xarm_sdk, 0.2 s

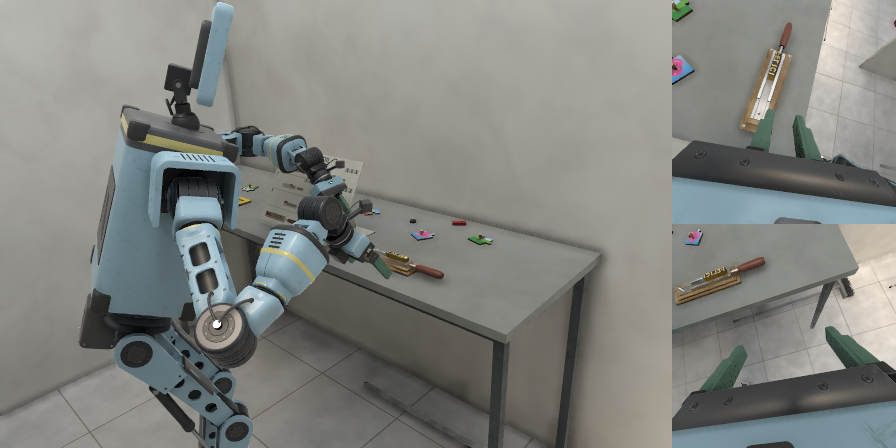R 399 -390 172, 59 16 -79, 27 -96 0, 110. L 522 6 146, 28 -59 -76, -90 -43 0, 27. Base. Camera -78 -1368 701, 36 86 -36, 91 -40 -6
right.set_servo_cartesian([399.0, -390.0, 172.0, -179.9, -37.4, 15.4])
right.set_gripper_position(850)
left.set_servo_cartesian([522.0, 6.3, 146.1, 179.8, -40.8, -64.4])
left.set_gripper_position(209)
base.move(0.0, 0.0, 0.0)

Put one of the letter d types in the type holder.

right.set_servo_cartesian([399.0, -390.0, 171.9, -179.9, -37.3, 15.4])
left.set_servo_cartesian([491.3, 40.0, 166.7, 179.6, -40.7, -62.8])
base.move(0.2, 0.2, 0.0)
